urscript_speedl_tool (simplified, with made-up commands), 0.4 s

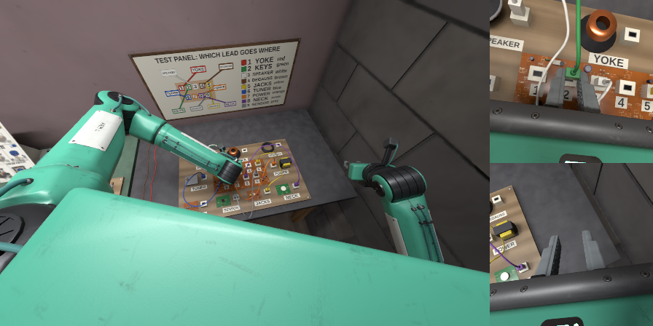R 386 497 306, 14 71 69, 99 -10 -10, 30. L -79 662 403, -13 79 60, 98 1 20, 17. Base. Camera 736, 0 85 53, 100 0 0

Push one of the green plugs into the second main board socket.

right: speedl(in_tool([0.000, 0.000, 0.000, 0.00, 0.00, 0.00]), a=5)
right: rq_move(186)
left: speedl(in_tool([-0.013, -0.002, 0.020, 0.00, 0.00, 0.00]), a=5)
left: rq_move(255)
set_base([0.000, 0.000, 0.000])
